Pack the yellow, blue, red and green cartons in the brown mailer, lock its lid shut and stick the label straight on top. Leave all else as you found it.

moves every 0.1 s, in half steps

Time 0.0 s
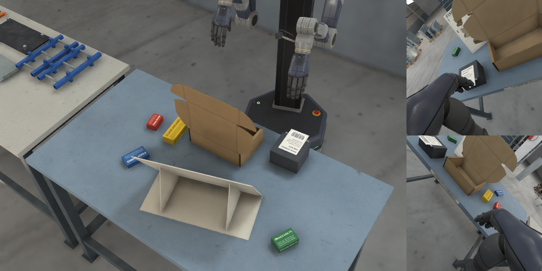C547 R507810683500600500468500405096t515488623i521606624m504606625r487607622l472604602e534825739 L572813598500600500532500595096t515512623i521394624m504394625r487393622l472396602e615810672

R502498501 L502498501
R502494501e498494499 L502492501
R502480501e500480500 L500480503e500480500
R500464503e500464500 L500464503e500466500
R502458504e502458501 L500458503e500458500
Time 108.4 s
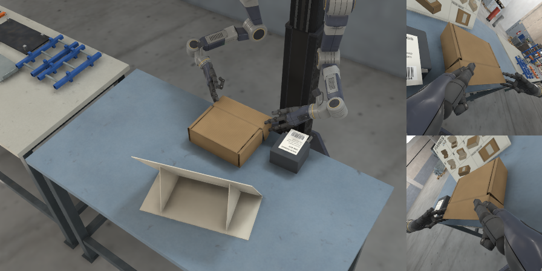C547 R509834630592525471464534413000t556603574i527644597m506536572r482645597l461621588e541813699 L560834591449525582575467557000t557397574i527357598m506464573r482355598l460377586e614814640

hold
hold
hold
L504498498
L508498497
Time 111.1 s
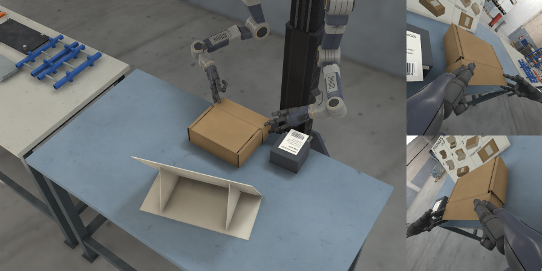C547 R511837627591527467460532414000t556603574i532643597m506536572r480647594l461621588e544813701 L558837591444527578572469562000t557397574i530355595m506464573r482355596l460377586e614814643

hold
R507506495i494501499 L489504509
R497504503r505495506 L493504508
R487500512 L497502503
R485494514 L502496501
R488488511r502497503 L504488501
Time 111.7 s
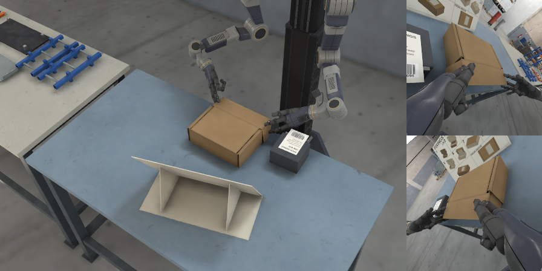C547 R510836629592526470463533413000t556603574i531643597m506536572r484644598l461621588e542813699 L559836590446526580573468560000t557397574i529356596m506464573r482355597l460377586e614814641

R491484511r500500501 L507484501
R491484511i497501499r500501499 L508484499
R495490506i499500500r498501499
L503496500
hold
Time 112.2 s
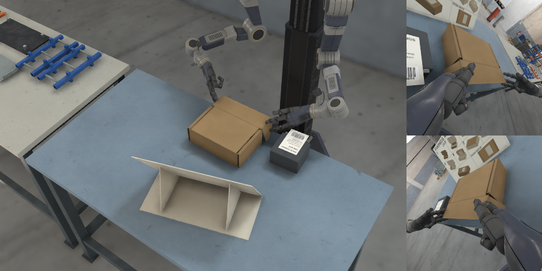C547 R508833631592525471464534413000t556603574i527644596m506536572r483645598l461621588e540814698 L560833590448525582575467558000t557397574i526359600m506464573r482355597l460377586e614814639

hold
hold
R504500498 L497500500500502500500
R508502497500502500500 L494502498
R508502497 L494504500500502500500
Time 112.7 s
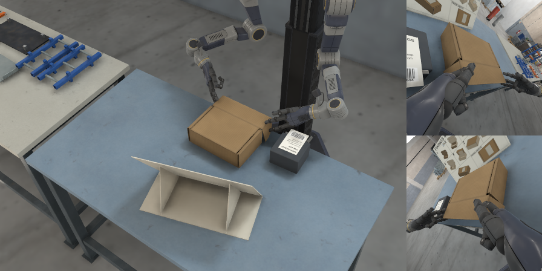C547 R508833630592525471463534413000t556603574i527644597m506536572r482645598l461621588e541813699 L560834590449525582575466557000t557397574i526359600m506464573r482355597l460377586e614814638

R507504498 L497504503
L499502504
hold
hold
hold
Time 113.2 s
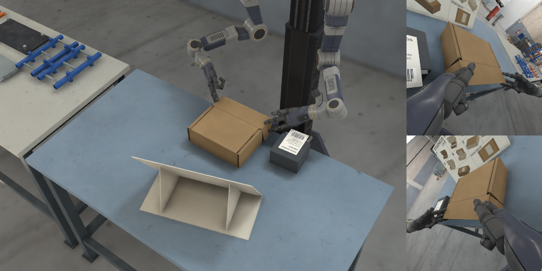C547 R509834629592525470463534414000t556603574i527644597m506536572r482645597l461621588e542813699 L559834590449525582575467557000t557397574i527359600m506464573r482355597l460377586e614814638

hold
L504498498
L508498497
hold
R502502501 L503502500
hold
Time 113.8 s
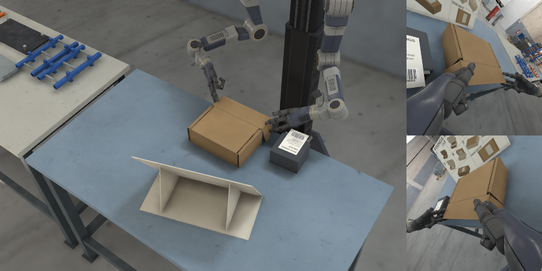C547 R509834629592525470463534413000t556603574i527644597m506536572r482645597l461621588e542813699 L560834589450525583576467556000t557397574i527359600m506464573r482355597l460377586e614814638

hold
L500500503
hold
R503500500
R506504500 L500504503
R507508498 L500508503
R507508498 L500508503r500500501
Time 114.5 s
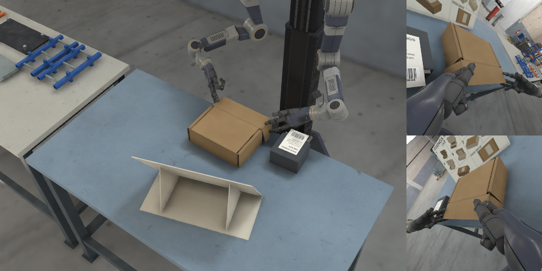C547 R509835629592525470462533414000t556603574i529644596m506536572r482646597l461621588e542813699 L560835589449525582575467557000t557397574i528359600m506464573r482355596l460377586e614814638

R504508498 L500508503
R503508500 L497508503
R504510498 L497508503
R507508495i496499501 L493508505
R509506492 L489508506r500500499
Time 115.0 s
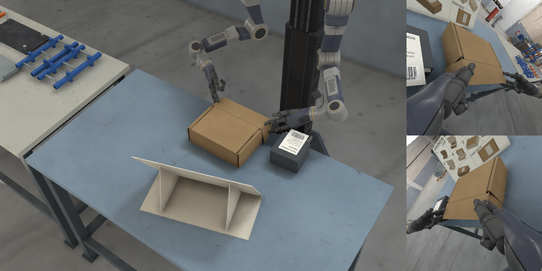C547 R510836629591526469462532413000t556603574i532643596m506536572r482646596l461621588e542813700 L560836590449526582575468557000t557397574i531359600m506464573r482355597l460377586e614814638

R512506489 L488506508i496498498
R515506489i494500501r501499501 L489504509i495499498r500499499
R516506487i494499501 L489504509i494500499
R516506487r503499502 L489506506r501501502
Rr504498503 L489506506r502502502
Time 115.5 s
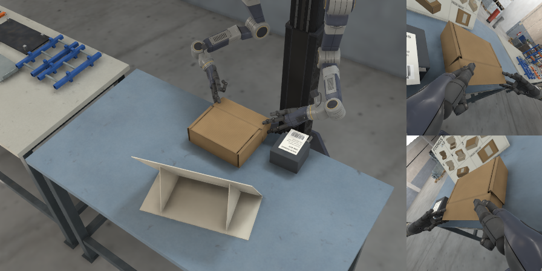C547 R511836627590527467459532414000t556603574i532643596m506536572r481647594l461621588e544813701 L558836591447527581574468559000t557397574i532359600m506464573r481353595l460377586e614814640

R512506492i494499502
Rr504496504 Lr503501502
Rr505496504
R508504494 L495504503
R499502502 L499504502r504502502
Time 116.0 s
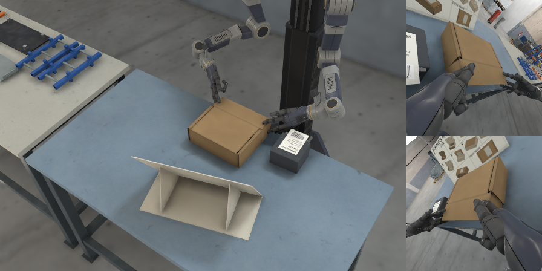C547 R512836627590527466458532415000t556603574i532643596m506536572r481647594l461621588e544813701 L557836591447527580574468560000t557397574i532359600m506464573r481353596l460377586e614814641

R490498512r505496505 L505502497i494498498
R488494514i493500500 L508496497r503501501
R490488512i494501499r502498502 L511490496i494497497r502500499
R491484511i496502498r500501500 L512484495r500500499
R492484509r500501500 L511484494i497497496r498501501
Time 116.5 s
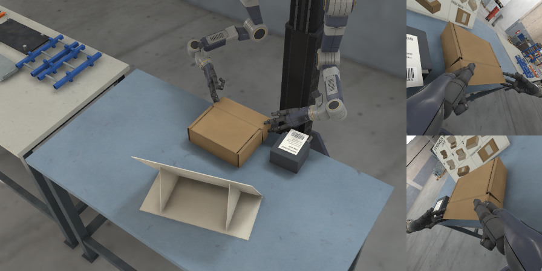C547 R509834630592525470463533413000t556603574i527643597m506536572r485645597l461621588e542813699 L559835590449526582576467557000t557397574i528359600m506464573r484355596l460377586e614814638

Rr498500500 L505490497
R499496502
hold
Ri500499501
hold
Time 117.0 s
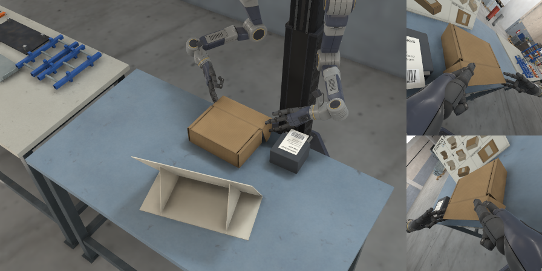C547 R508833630592525470463534414000t556603574i527644596m506536572r483645597l461621588e541813699 L560833589450525583575466556000t557397574i526359601m506464573r482355597l460377586e614814638

hold
R503502500 L499500504
R504502498 L496502505
R507504498 L496504505
R507504498 L498504506
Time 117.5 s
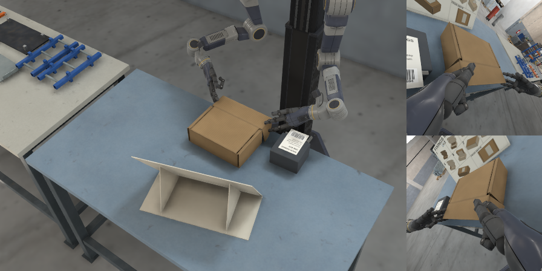C547 R509834630592525470463534413000t556603574i527643597m506536572r483645597l461621588e541813699 L559834590449525582575467556000t557397574i527359601m506464573r482355597l460377586e614814638

hold
hold
L500500503
R502500501
hold
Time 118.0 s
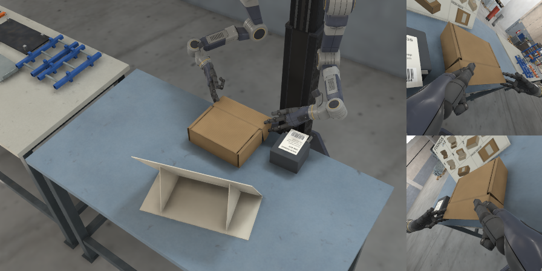C547 R509834629592525470463534414000t556603574i527643597m506536572r483645597l461621588e541813699 L559834590449525582575467557000t557397574i527359600m506464573r482355597l460377586e614814638

L504498498
L508498497
L507500498
R502502501 L503502500
hold
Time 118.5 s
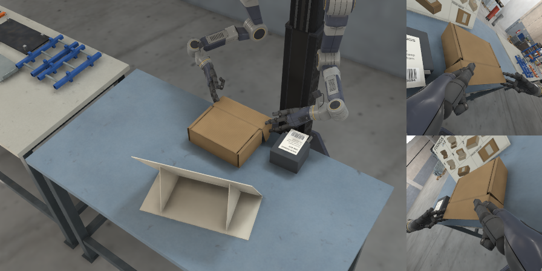C547 R509834629592525470463534413000t556603574i527643597m506536572r483645597l461621588e541813699 L560834589450525583576467556000t557397574i527359601m506464573r482355597l460377586e614814638

hold
hold
R506504500 L500504503
R508508497 L500508503
R508510497 L500508503
R504510498i498500500 L500508503
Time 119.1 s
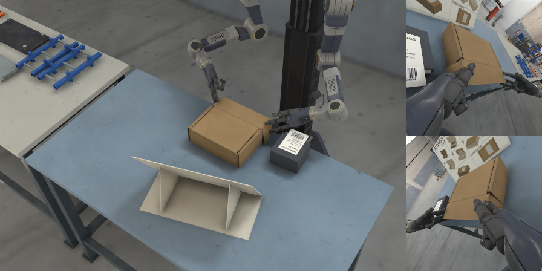C547 R510835629592525470462533413000t556603574i529643597m506536572r483646596l461621588e542813699 L560835589449525582575467557000t557397574i528359601m506464573r482355597l460377586e614814638

R503508500 L499508502
R503508500 L497508503
R507508495 L493508505
R509508492i495500501r499500500 L491508508r500499500
R512506489 L488506508
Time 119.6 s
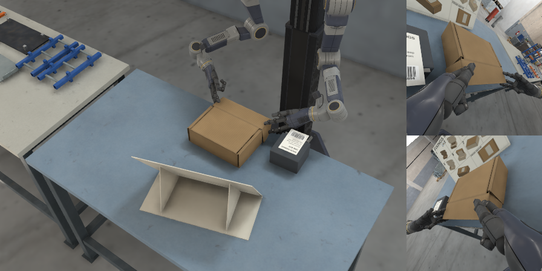C547 R510836628591526469461532413000t556603574i532643597m506536572r483646596l461621588e543813700 L559836590449526582575468557000t557397574i532359600m506464573r482355597l460377586e614814638

R515506489i493499501r500500501 L488504508i495498498
R516506487r502499502 L488504508
R516506487i493499502r503498503 L489504506r501501501
Rr504497504 L492506506i494499499r502502502
Ri494500500r502497504 Lr503502502
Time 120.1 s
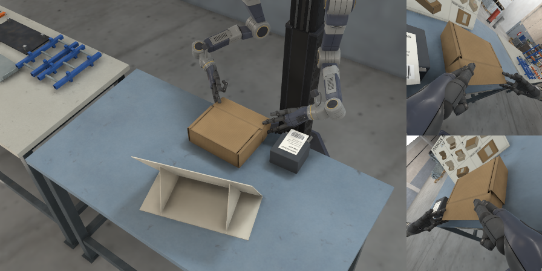C547 R512837627590527466459532415000t556603574i532644597m506536572r480648593l461621588e544813701 L558836591447527581574468559000t557397574i532358599m506464573r481353596l460377586e614814640

Li495500500
Lr503502502
R508504494i495502498 L493504505i494499499
R499502504i495502497 L499502502
R490498512 L504500498r503501502
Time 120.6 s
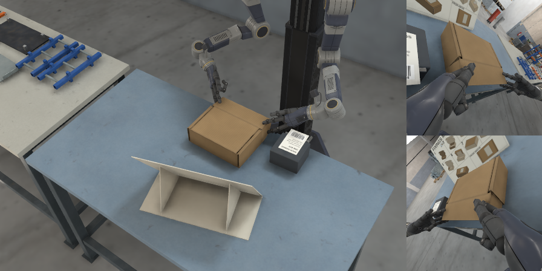C547 R511836627591527467459532414000t556603574i532643598m506536572r480648594l461621588e544813701 L558836591447527581574468559000t557397574i532359600m506464573r482354596l460377586e614814640

R487494512 L508496497
R490488512i495504495r500498502 L510490498i494498497r503500501
R491484511 L511486496i495497496r501500500
R492484509 L510484495i497496496r500501500
R495490506i499501499r501500500 L507490495r498501501
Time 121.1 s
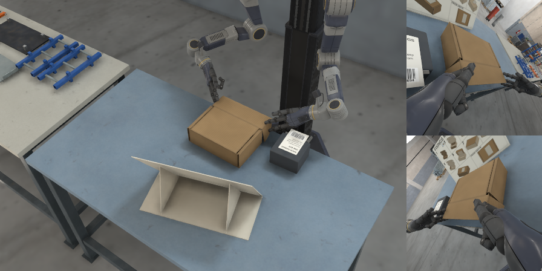C547 R508833630592525470463534414000t556603574i527643597m506536572r481645597l461621588e541813699 L560834589449526582575467557000t557397574i527360601m506464573r484356599l460377586e614814638

Li500497496
hold
hold
R504500498 L499500504
R505502497 L496500505
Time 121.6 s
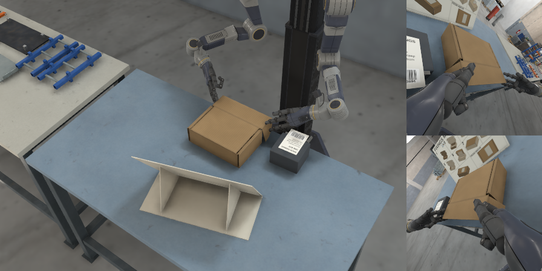C547 R508833630592525470463534414000t556603574i527644597m506536572r482645597l461621588e541813699 L560833589449525583575466556000t557397574i526359601m506464573r483357600l460377586e614814638

R507504498 L495502506
R507504498 L496504507
hold
L500502503r500499498
hold
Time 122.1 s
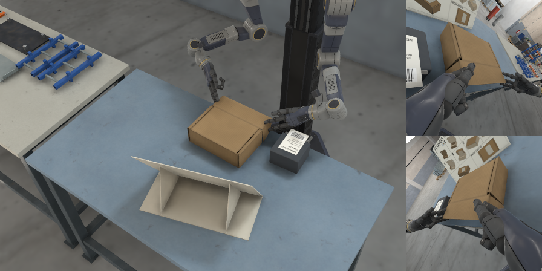C547 R509834629592525470463534414000t556603574i527644597m506536572r482645597l461621588e541813699 L559834590449525582575467557000t557397574i527359600m506464573r483356599l460377586e614814638

hold
hold
R504504501 L499502504r500497496
R507506498 L499506504
R507508498 L498508506
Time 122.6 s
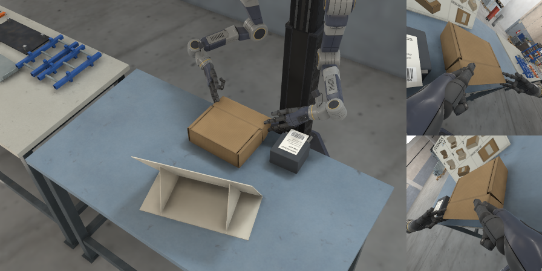C547 R509834629592525470463533414000t556603574i528644597m506536572r482646596l461621588e542813699 L559835590449525582575467557000t557397574i528359600m506464573r483357600l460377586e614814639

R504508498 L496508505r499498497
R504508498i498499500 L497508503i498498497
R503508500 L499508502r499498497
R503508500 L499508502i497498498
R501510498i496499501 L497508503r500497496
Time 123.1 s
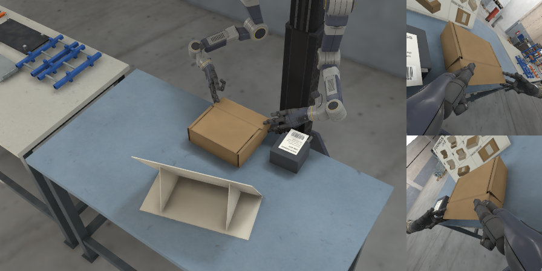C547 R510836629592526469462532413000t556603574i531644596m506536572r482646596l461621588e542813700 L559836590449526582575468557000t557397574i531360601m506464573r482357600l460377586e614814639

R507508495 L493508505i495498498r500496495
R509506492i495499502 L489508506i494500499
R512506489i494499502 L488506508i493501501
R513506488 L485506508r501499498
R515506489r501499502 L485506511r502500499
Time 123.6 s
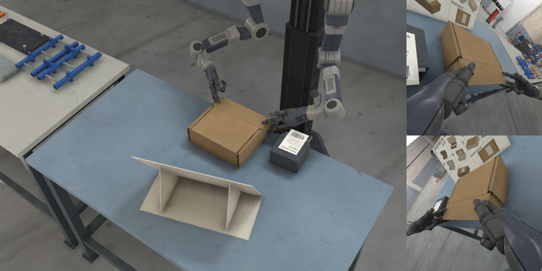C547 R511836628591527468460532414000t556603574i532643597m506536572r481647595l461621588e543813700 L557837591447527581575469559000t557397574i532360601m506464573r481354597l460377586e614814640

R515506489r503499502 L485506511i493498498r503500500
R512506489r504497503
R511506491r504496505 Lr504501500
Rr505496505 L488506508i495497496r502501501
hold
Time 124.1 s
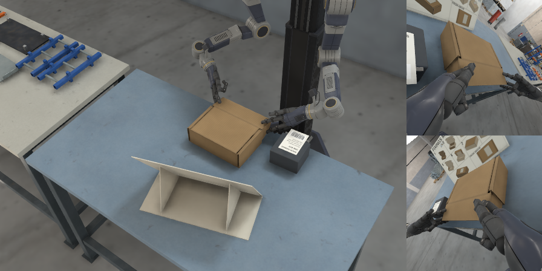C547 R512837627590527466458532415000t556603574i533643597m506536572r480648593l461621588e544813701 L556837592446528580573469560000t557397574i532360601m506464573r480354596l460377586e615814642

R508506494 L492506506
R501506498i494500501r505495506 L499506502
R495504506502490494500 L505504497
R493500508507492501500i493501500 L508500497501508493500
R498496506512494510500i493502498r504497504 L507496498493506483500i494496495r501500500
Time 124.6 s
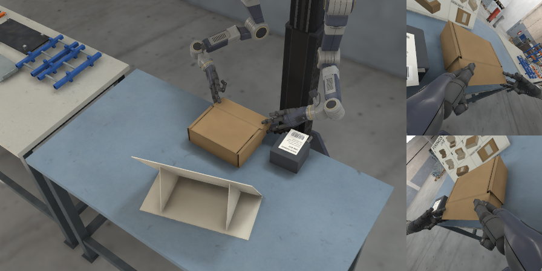C547 R510837628591529469460533414000t556603574i533642599m506536572r483646596l461621588e543813700 L557837591449529581574468558000t557397574i533361602m506464573r482356598l460377586e614814640

R500494506517496517500r502499502 L504494501487504481500r500498498
R502496504517498520500r501500500 L502496504486502480500r499496495
R503502500511498512500i495501498r498500500 L499504504491500487500r500499498
R501510498 L496510502498500493500
R501514496 L496514499
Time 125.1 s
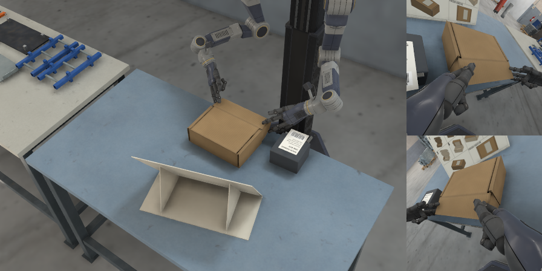C547 R511837628586543474458535416000t556603574i531643598m506536572r483645598l461621588e544813701 L557837591455543578572466561000t557397574i531359600m506464573r482357600l460377586e615814641

R501514496 L496514499
R501510496 L496512499r500497496
hold
hold
hold
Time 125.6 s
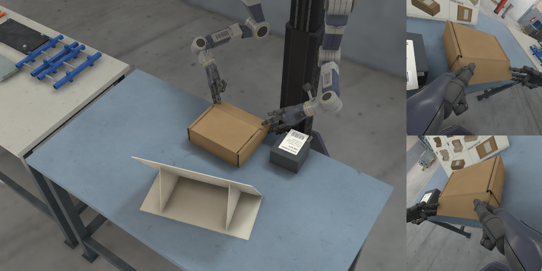C547 R511838628586543473457534416000t556603574i531642599m506536572r483645598l461621588e544813702 L557838591454544577571466561000t557397574i532360600m506464573r483358601l460377586e615814642

R496518502496492507500 L501518498492506501500
R493530505487486518500 L503530497479510506500
R492534506485484524500 L503534497475512507500
R490534505485484524500 L504534495475512507500
R489534504488484524500 L504534495476510506500
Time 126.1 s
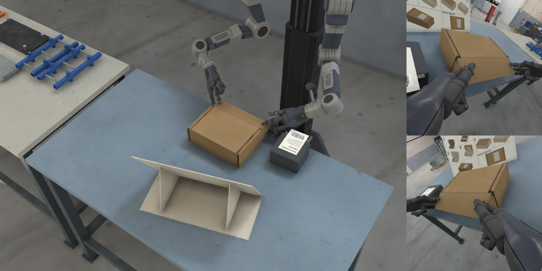C547 R509844629580555475461514409000t556603574i532642598m506536572r483645598l461621588e544813702 L559844590455555570578486561000t557397574i533359599m506464573r483358601l460377586e615814644

R489532504490484523500 L503534497475510502500
R489530504498484527500 L501532496474508493500
R489528501504486530500 L498530496473506485500
R487526500507486532500 L498528496473506482500
R487526500506488529500 L497526497476506482500
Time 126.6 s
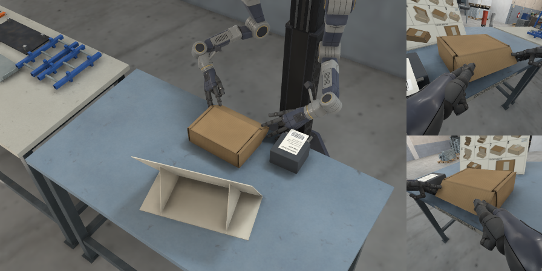C547 R505851630565574481472499404000t556603574i532643597m506536572r483645598l461621588e544813702 L559851588460574555581501558000t557397574i534356596m506464573r483358601l460377586e616813648

R492518501506492518500 L497518497485504487500
hold
L498508499
hold
L499502502504500493500
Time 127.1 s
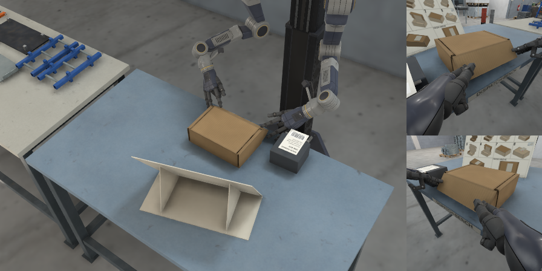C547 R504853631559579483476498403000t556603574i532643598m506536572r483645598l461621588e544813702 L559853588463579549582504557000t557397574i533356596m506464573r483358601l460377586e617812650

L506476508501502490500
L512450513498504487500e496498510
L508448507489508485500
L501460496482514481500
L494468489476518479500
